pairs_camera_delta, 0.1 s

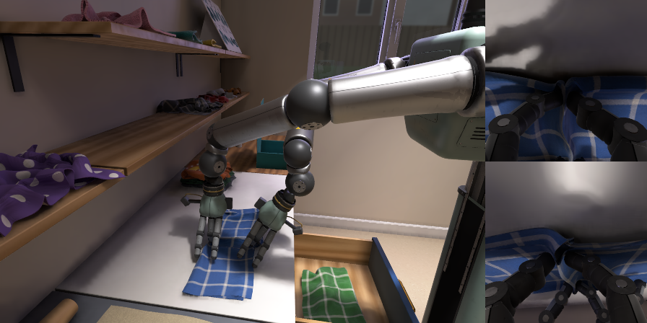R 25 233 842, -55 76 35, -17 31 -94, 8, tips 0 -20 146, 23 103 129, 0 6 148, -23 99 132. L -82 227 854, 0 95 31, 18 -31 94, 0, tips 0 8 144, 23 -96 135, 0 -9 145, -23 -94 136. Base. Camera 1268, 2 -95 -32

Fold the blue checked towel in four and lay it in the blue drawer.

R: position x=+0 y=+5 z=+2 rotation rx=-0.3 ry=+0.1 rz=-0.3 grip=-7 thumb thumb_x=+0 thumb_y=+26 thumb_z=-13 index index_x=+0 index_y=-6 index_z=+5 middle middle_x=+0 middle_y=-38 middle_z=-27 ring ring_x=+0 ring_y=-1 ring_z=+1 | L: position x=+0 y=+4 z=+1 rotation rx=+0.0 ry=+0.1 rz=-0.1 thumb thumb_x=+0 thumb_y=-30 thumb_z=-20 index index_x=+0 index_y=+7 index_z=+5 middle middle_x=+0 middle_y=+42 middle_z=-33 ring ring_x=+0 ring_y=+7 ring_z=+4 | base forward=+0 left=+0 turn_left=+0.0
